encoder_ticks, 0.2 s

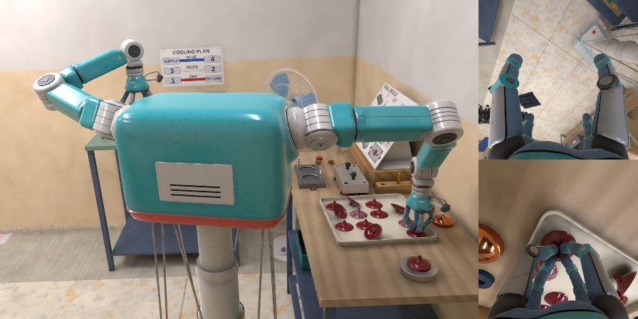R joints 39 88 -83 86 97 -44 -86, 318 -600 29, -1 -1 -100, 0 100 -1, 12, tips 0 -10 123, 13 0 123, 0 15 123, -13 0 122. L joints 67 83 -38 116 -73 109 -37, 367 356 397, 0 0 -100, 0 -100 0, 126, tips 0 73 123, 73 0 123, 0 -73 123, -73 0 123. Torso joints 584. Base. Camera -1036 -323 796, 91 21 -37, 21 -98 -5
2489,3055,1100,3030,3150,1547,1067,12,0,-10,123,13,0,123,0,15,123,-13,0,122,2809,2990,1619,3369,1221,3283,1625,126,0,73,123,73,0,123,0,-73,123,-73,0,123,584,0,0,2048

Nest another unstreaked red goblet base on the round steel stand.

2493,3068,1104,3045,3151,1538,1070,0,0,-6,120,4,0,119,0,4,119,-5,0,118,2809,2990,1620,3369,1222,3284,1625,126,0,73,123,73,0,123,0,-73,123,-73,0,123,584,0,0,2048
